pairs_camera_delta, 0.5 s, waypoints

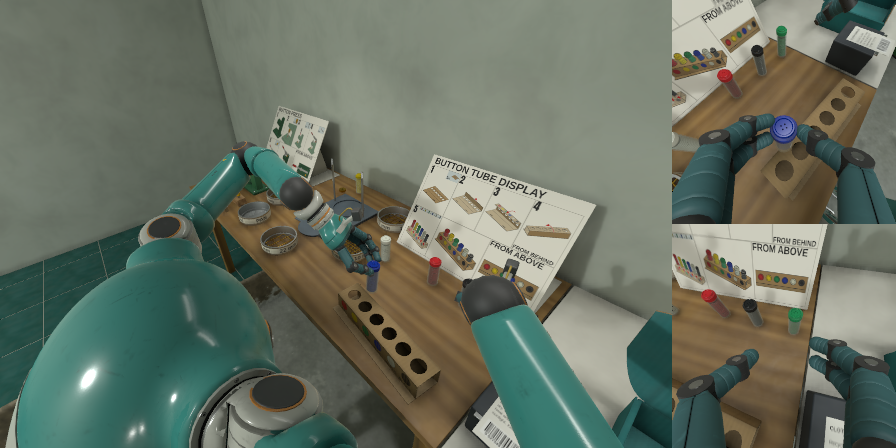R 299 166 584, 45 28 85, 81 29 -52, 55, tips 0 -37 145, 12 36 147, -12 36 147. L 80 93 717, 71 67 22, -31 58 -76, 23, tips 0 22 145, 12 -18 146, -12 -19 147. Base. Camera 646, -6 -82 -57

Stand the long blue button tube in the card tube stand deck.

R: position x=+0 y=+0 z=+0 rotation rx=+0.1 ry=+0.0 rz=+0.0 grip=+1 thumb thumb_x=+0 thumb_y=+0 thumb_z=+0 index index_x=+0 index_y=+0 index_z=+0 middle middle_x=+0 middle_y=+0 middle_z=+0 | L: position x=+30 y=+62 z=-82 rotation rx=+1.9 ry=+11.4 rz=+8.2 grip=-14 thumb thumb_x=+0 thumb_y=-7 thumb_z=-2 index index_x=+0 index_y=+6 index_z=-2 middle middle_x=+0 middle_y=+6 middle_z=-2 | base forward=+0 left=+0 turn_left=+0.0
